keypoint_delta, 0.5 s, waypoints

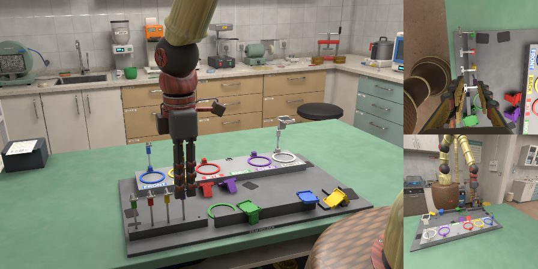R -52 353 672, -1 100 5, -27 -5 96, 27. Base. Camera 483, -1 34 94, 100 3 0

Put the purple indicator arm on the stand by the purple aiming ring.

R499471500498500507503501491 B500500500
